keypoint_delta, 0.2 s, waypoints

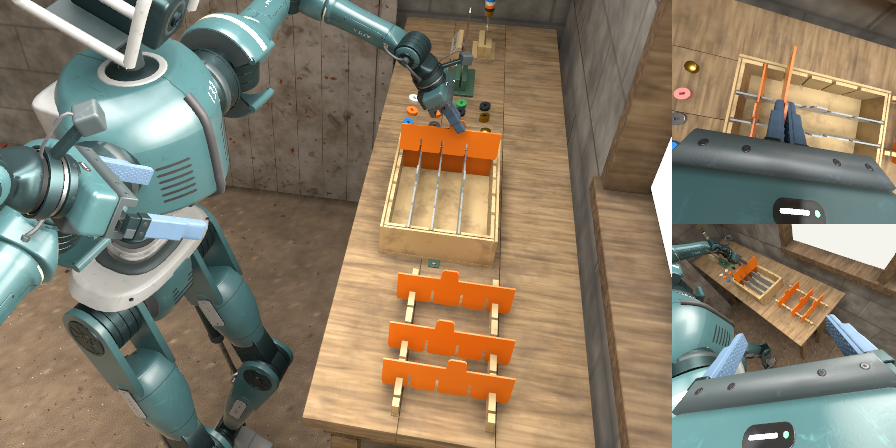R -188 490 576, 64 58 50, 62 -1 -78, 110. L 276 860 1268, 55 83 -11, -19 0 -98, 3. Base. Camera 1031, 0 67 74, 100 0 0

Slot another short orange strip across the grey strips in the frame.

R500500500 L501512499501500504499500496 B500500500
